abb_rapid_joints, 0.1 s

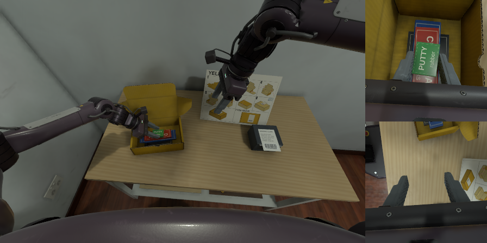R joints 118 42 -108 106 -71 26 68, 476 -114 321, 0 26 -97, 100 -1 0, 59. L joints 59 49 -84 83 -45 15 37, 516 129 62, 8 -64 -76, -99 -13 0, 40. Torso joints 778. Base. Head 0 54. Camera 129 1 699, 58 0 -82, 0 -100 0
T_ROB_R: MoveAbsJ [118.0,42.1,-107.5,106.0,-71.1,26.4,67.9], vmax, fine, tool0;
T_ROB_R: g_MoveTo 59.4;
T_ROB_L: MoveAbsJ [59.0,48.9,-84.2,83.2,-45.2,15.1,36.6], vmax, fine, tool0;
T_ROB_L: g_MoveTo 39.7;
Set_torso [778.2];
Set_base [0.0,0.0,0.0];
Set_head [0.1,54.4];

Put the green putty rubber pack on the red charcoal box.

T_ROB_R: MoveAbsJ [117.9,41.9,-107.6,105.7,-71.1,26.5,67.8], vmax, fine, tool0;
T_ROB_L: MoveAbsJ [58.6,48.7,-84.2,82.6,-44.8,15.1,36.6], vmax, fine, tool0;
T_ROB_L: g_MoveTo 53.7;
Set_base [-0.1,0.1,0.0];
